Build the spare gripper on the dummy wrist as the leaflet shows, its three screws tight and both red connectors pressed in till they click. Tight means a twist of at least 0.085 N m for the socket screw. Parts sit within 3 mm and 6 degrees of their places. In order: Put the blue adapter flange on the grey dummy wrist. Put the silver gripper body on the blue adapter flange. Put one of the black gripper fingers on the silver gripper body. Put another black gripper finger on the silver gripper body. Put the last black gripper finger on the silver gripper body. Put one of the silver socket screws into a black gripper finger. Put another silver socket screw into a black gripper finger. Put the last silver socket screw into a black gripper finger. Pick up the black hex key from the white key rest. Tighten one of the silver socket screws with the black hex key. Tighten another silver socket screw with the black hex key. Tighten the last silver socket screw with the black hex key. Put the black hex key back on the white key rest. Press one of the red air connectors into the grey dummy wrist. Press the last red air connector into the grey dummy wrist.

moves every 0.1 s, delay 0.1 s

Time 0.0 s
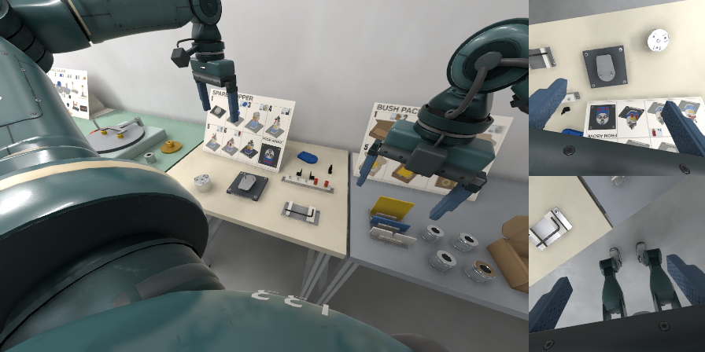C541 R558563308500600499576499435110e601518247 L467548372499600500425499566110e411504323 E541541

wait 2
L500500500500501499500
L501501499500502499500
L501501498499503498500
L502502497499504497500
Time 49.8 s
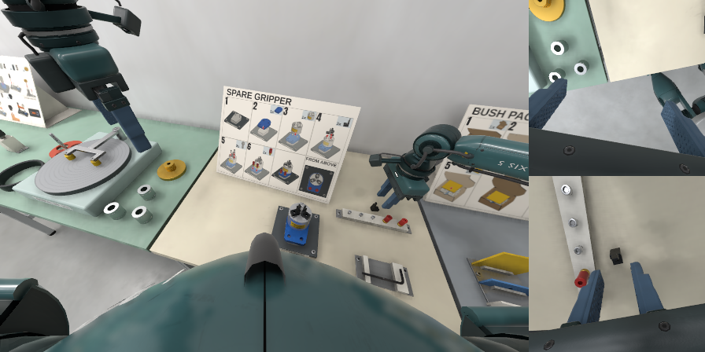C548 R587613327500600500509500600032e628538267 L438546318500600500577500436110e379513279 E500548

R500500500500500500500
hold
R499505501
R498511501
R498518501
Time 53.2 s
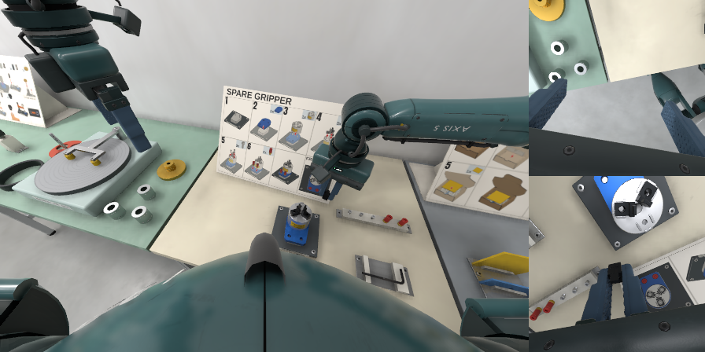C548 R535593319500600500414500550013e608529294 L438546319500600500577500436110e380513279 E500548

R467500494500479500500
R480512496499487501500
R491518499500494501500
R498518500
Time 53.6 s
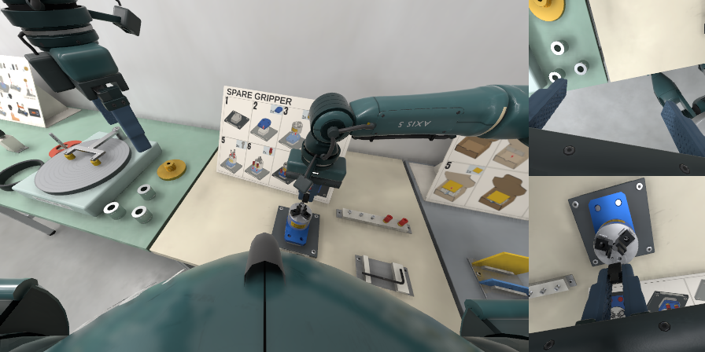C548 R523594316500600500403500526013e597529303 L438546319500600500577500436110e380513279 E500548

R500512500
R500506500
hold
hold
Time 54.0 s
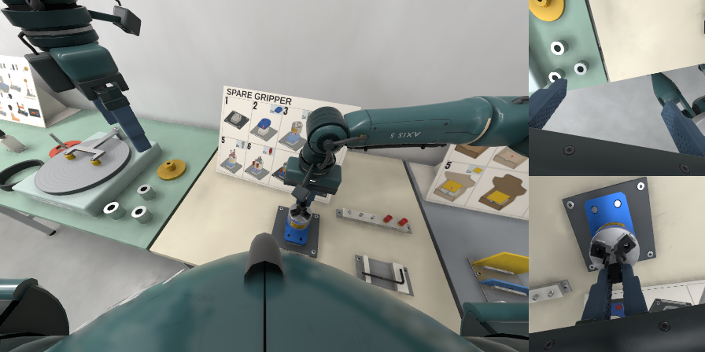C548 R523598316500600500403500525013e597532304 L438546319500600500577500436110e379513279 E500548

hold
R499502499499500499500
R498504498
R498507498
R500507500
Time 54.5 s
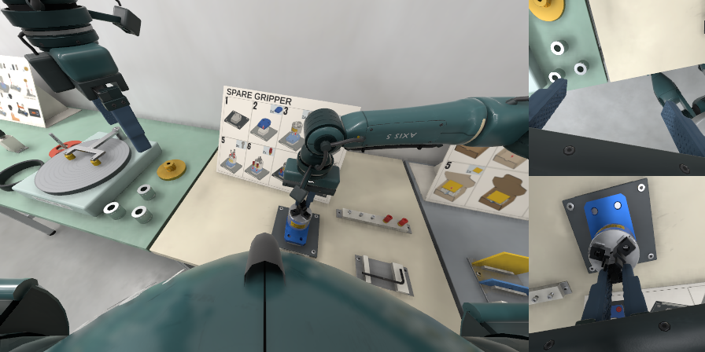C548 R523599316501600499403501525013e596532304 L438546319500600500577500436110e379513278 E500548

hold
R500501500
hold
hold
R500500500500500500510
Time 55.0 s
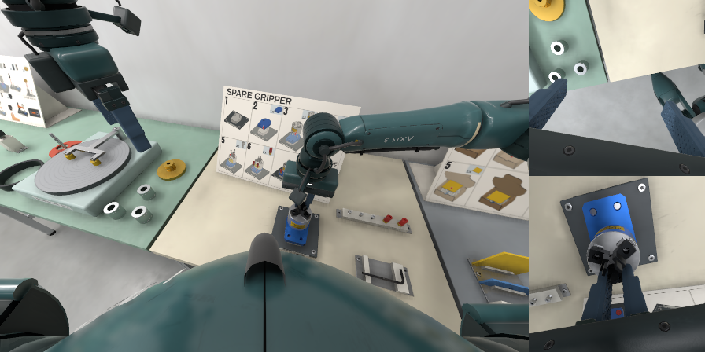C548 R523601316501600499403501525013e596533305 L438546319500600500577500436110e379513278 E500548

R500501500500500500509
hold
hold
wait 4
R500498500
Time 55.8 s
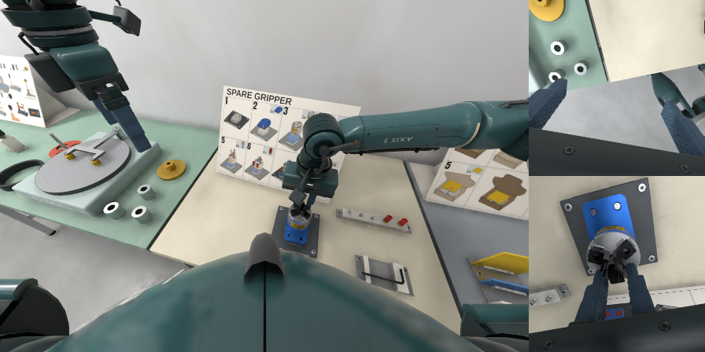C548 R523601316501600499403501525022e596533305 L438546319500600500577500436110e379513278 E500548

R500492500
R500483500
R500474500
R500470500e502483497
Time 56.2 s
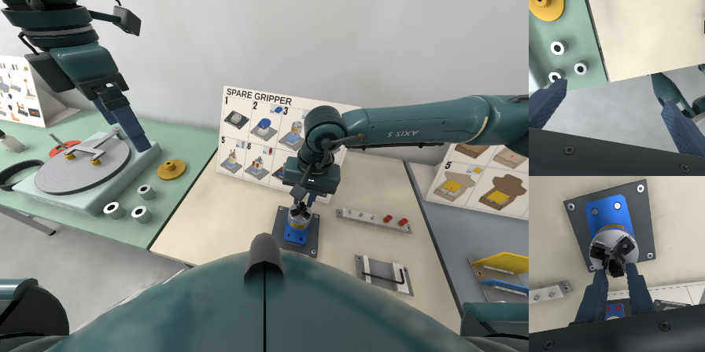C548 R523598316501600499403501525022e596532304 L438546319500600500577500436110e379513278 E500548

R500472499e501483497
R500479500
R500486500
R500492500
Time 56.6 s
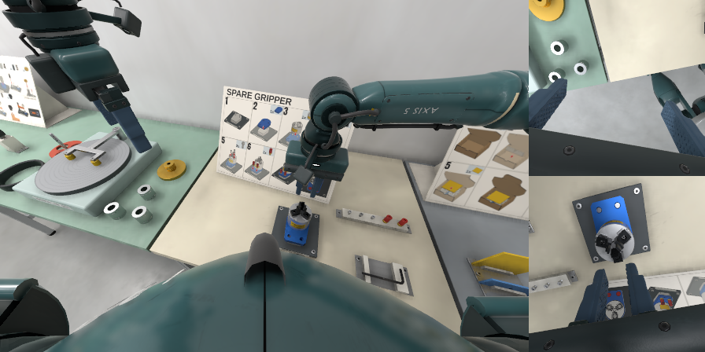C548 R523586316501600500403501525022e596526303 L438546319500600500577500436110e379513279 E500548

hold
hold
hold
B497500495
B489501482
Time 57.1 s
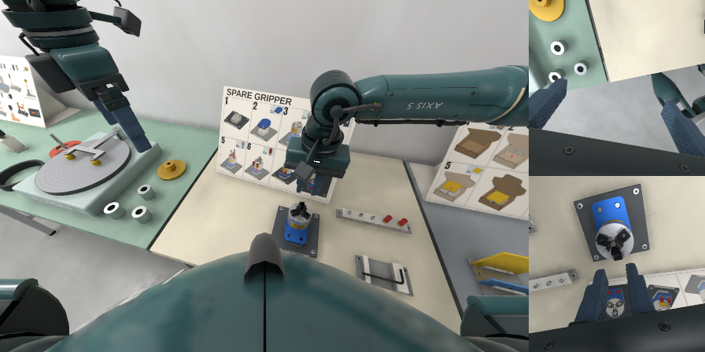C548 R523585316501600499403501525022e596525303 L438546319500600500577500436110e379513278 E500548

B478502463
B468504448
B463505439
B463505439
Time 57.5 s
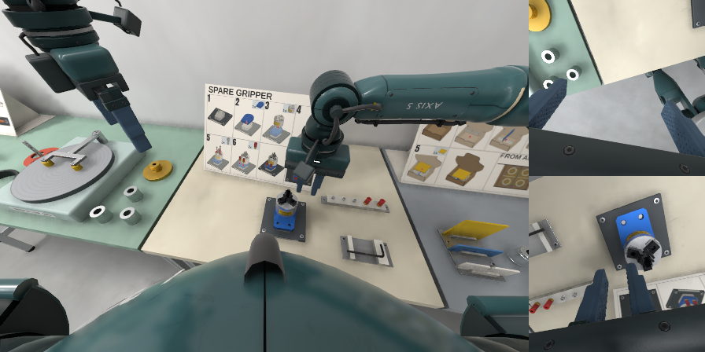C548 R523585316501600499403501525022e595525307 L438546319500600500577500436110e378513278 E500548

B468504447
B477502462
B489501481
hold
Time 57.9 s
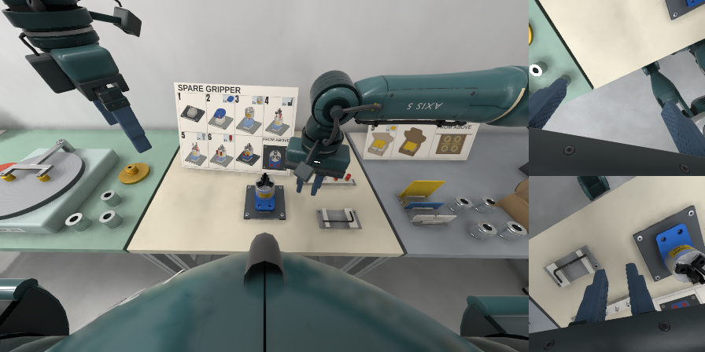C548 R523585316501600500403501525022e596525305 L438546319500600500577500436110e379513279 E500548

hold
hold
hold
hold
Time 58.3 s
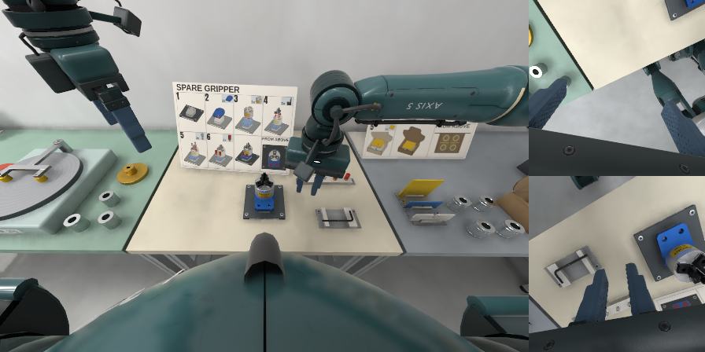C548 R523585316501600499403501525022e596525303 L438546319500600500577500436110e379513278 E500548

hold
R500496501
R501493503
R504497512500498500500
R507505522500496500500
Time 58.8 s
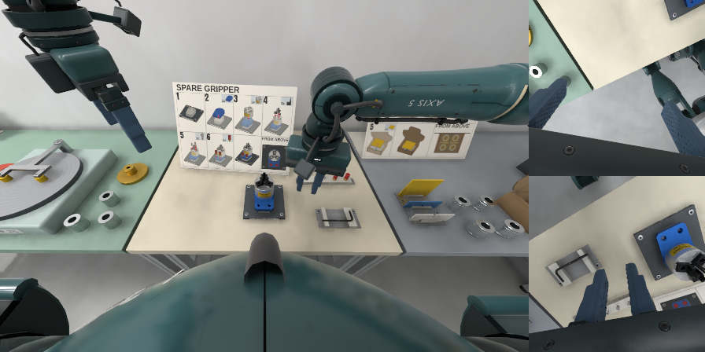C548 R523583316501600499403501525022e596524303 L438546319500600500577500436110e379513279 E500548

R511518533500494500500
R513527539500493500500
R514532543501493500500
R513533544501492500500
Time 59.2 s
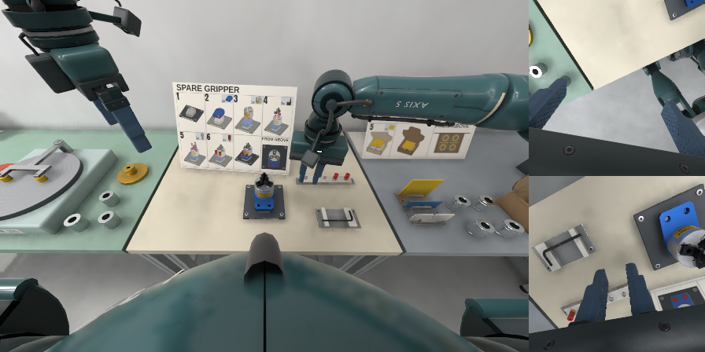C548 R527590329501600499402501518022e597529303 L438546319500600500577500436110e379513279 E500548

R513533544501492501500
R513533543501492501500
R513532540501493500500
R511530536501494500500
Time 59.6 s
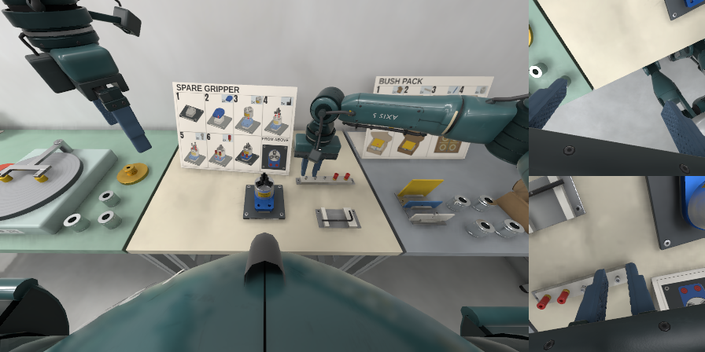C548 R532603347500600499400500507022e594537306 L438546319500600500577500436110e379513278 E500548

R508523526501496500500
R504516514501497500500
R501508506
hold
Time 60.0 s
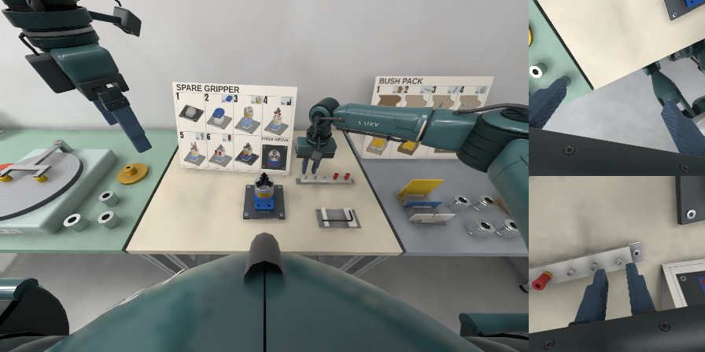C548 R535614358500600499400500500022e590542308 L438546318500600500577500436110e379513278 E500548

hold
hold
R500502499
R499506499
R498512499
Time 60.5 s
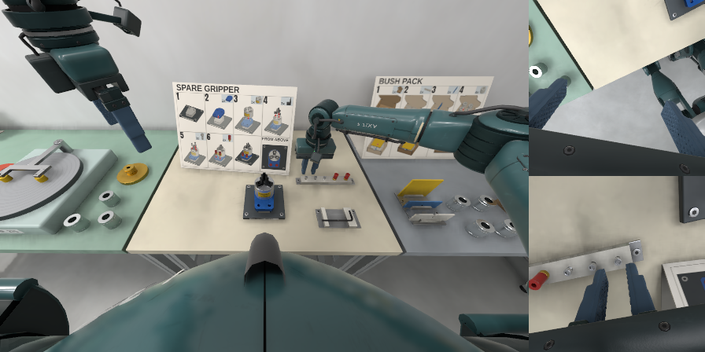C548 R535614358500600500400500499022e590543308 L438546319500600500577500436110e379513279 E500548

R498515499500501500500
R499513499e496503502
R499508500
R499504500
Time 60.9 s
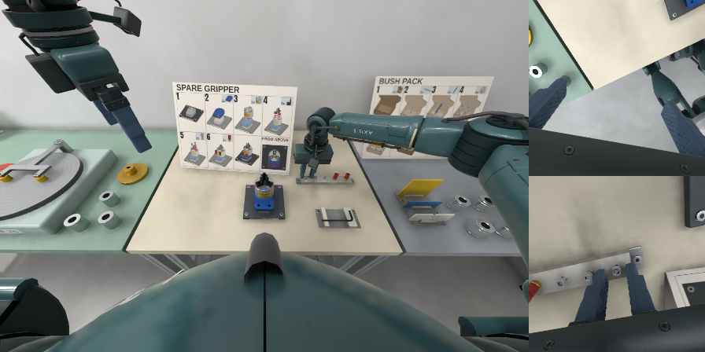C548 R535620358500600500400500500022e589545308 L438546319500600500577500436110e379513278 E500548

hold
hold
hold
R500500500500500500478
hold
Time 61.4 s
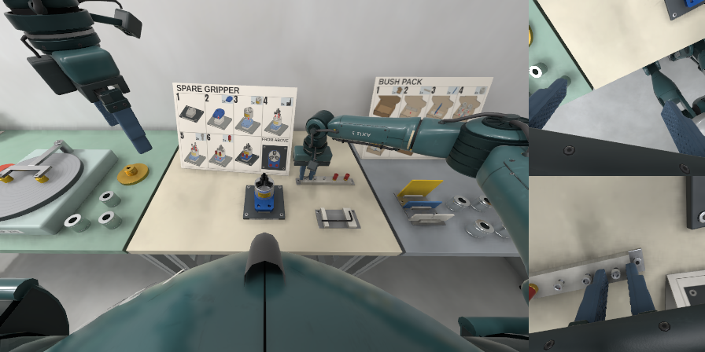C548 R535621358500600500400500500022e588545309 L438547319500600500577500436110e379513278 E500548

hold
hold
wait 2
R500498500
R500496500
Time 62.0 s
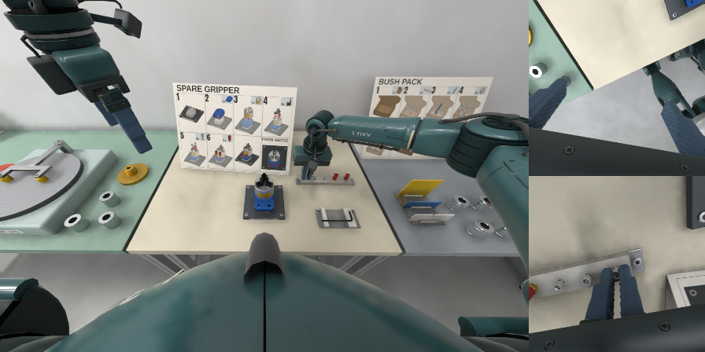C548 R535621358500600500400500500008e588545309 L438547319500600500577500436110e379513278 E500548

R499490500
R498482499
R492475497
R483472493
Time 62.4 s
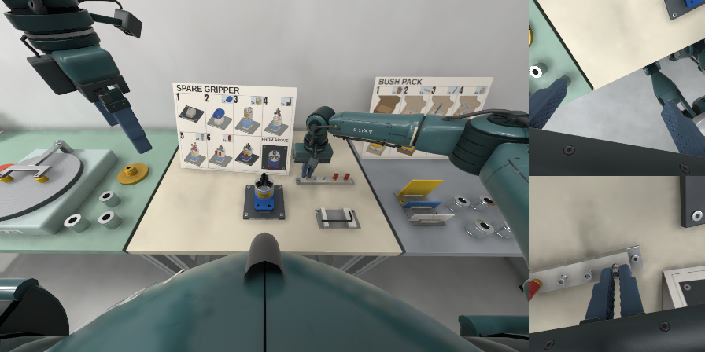C548 R534617358500600500400500500008e589543308 L438547319500600500577500436110e379513278 E500548

R474470490
R467470487
R464470486
R463471485
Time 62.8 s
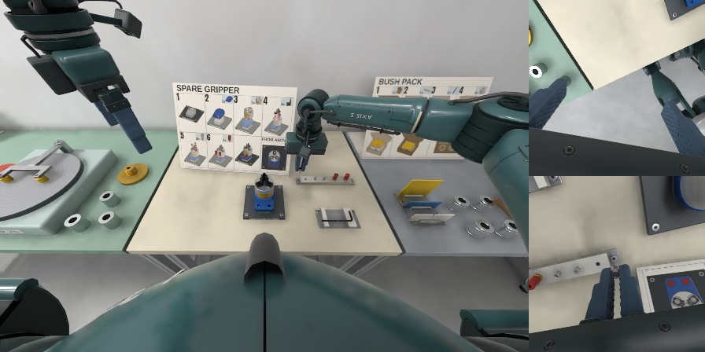C548 R525605354500600500400500500008e585538310 L438547319500600500577500436110e379513278 E500548

R462471485
R462471486
R464478486
R465487487
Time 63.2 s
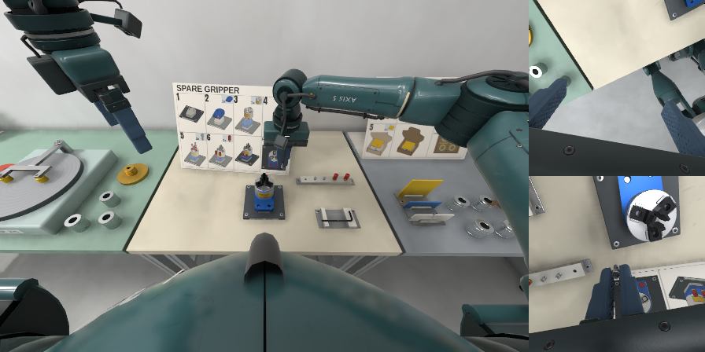C548 R509593347500600500400500500008e576532313 L438547319500600500577500436110e379513279 E500548

R473500489
R483512493
R493517497
R498515499
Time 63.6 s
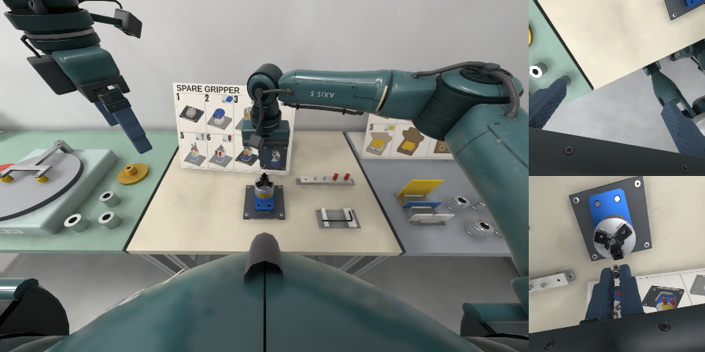C548 R498591343500600500400500500008e568531315 L438547319500600500577500436110e379513279 E500548

R499509500
R500504500
hold
hold
